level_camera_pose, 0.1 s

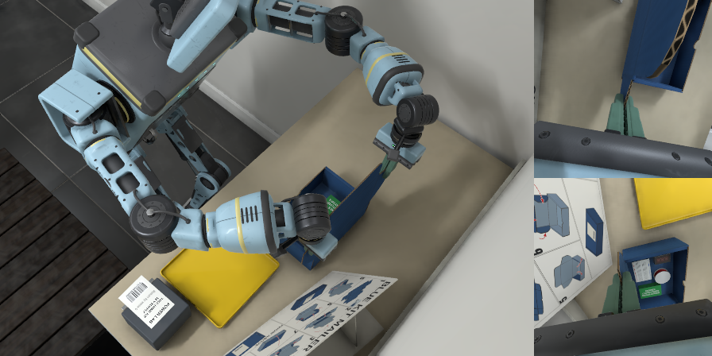R 138 1140 502, 10 99 11, -73 0 69, 2. L 336 1141 714, -16 97 -17, -73 0 68, 2. Base. Camera 1330, 3 86 52, 100 -3 0
R535785375510599511427500569002 L584785428484597483427500568002 B500500500

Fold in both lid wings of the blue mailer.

R534785376512599509436501577000 L583785429488597480420502560000
